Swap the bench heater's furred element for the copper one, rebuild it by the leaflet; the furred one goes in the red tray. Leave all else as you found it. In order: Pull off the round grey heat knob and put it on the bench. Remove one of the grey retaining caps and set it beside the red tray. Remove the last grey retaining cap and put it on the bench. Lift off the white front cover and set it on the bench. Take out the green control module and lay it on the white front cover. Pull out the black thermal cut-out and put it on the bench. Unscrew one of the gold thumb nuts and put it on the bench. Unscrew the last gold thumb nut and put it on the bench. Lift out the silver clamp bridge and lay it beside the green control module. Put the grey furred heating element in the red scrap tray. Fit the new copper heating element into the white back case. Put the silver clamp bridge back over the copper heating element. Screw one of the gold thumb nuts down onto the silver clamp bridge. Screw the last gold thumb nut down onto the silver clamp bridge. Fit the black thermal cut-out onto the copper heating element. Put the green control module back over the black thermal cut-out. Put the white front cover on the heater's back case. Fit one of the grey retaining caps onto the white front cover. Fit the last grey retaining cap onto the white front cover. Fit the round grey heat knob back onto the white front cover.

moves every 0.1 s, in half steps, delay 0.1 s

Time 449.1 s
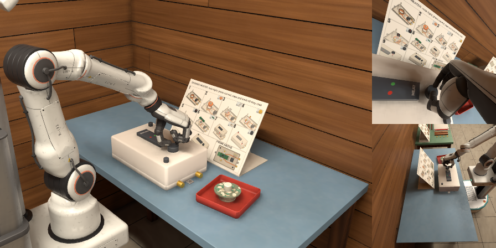C524 R491666576500600501595500531000t525552653i526582655m509561603r486557592l470556583e405564481

R501500498m500500495r500500496l501501496
Rm500500495r500500496
Rt499494504i499506504m500500499r500500499l501500500
R498482499t499488504i498512504m499501509r500500506l500499502
R498454499t499483503i498517503m499501509
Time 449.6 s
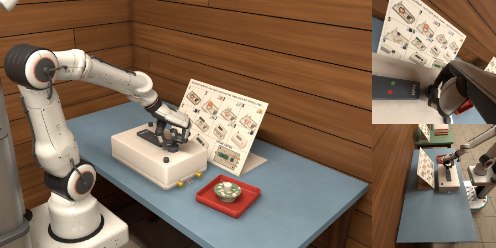C524 R491666576500600500595500531000t525555653i526579655m509561597r486557588l470556579e405564481

R503430482t499482501i498518501l500499502
R508420456t498482506i497517506l500500503
R512422438499500502500t495484514i497517516
R511440436t498485519i498517520l500500502
R511462443t502483515i499514513
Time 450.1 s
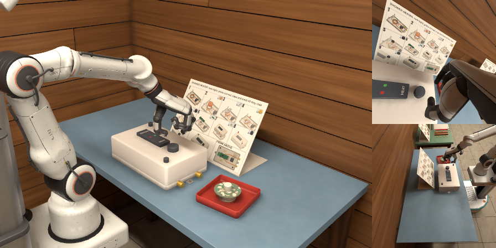C524 R492647566500600501595500531037t521527665i522608669m509562605r486557593l470556583e394569472

R508482456t502487508i500510505
R505494474t500492503l501500501
Rt501496500
Rt501498500i500501500
Rt499499500
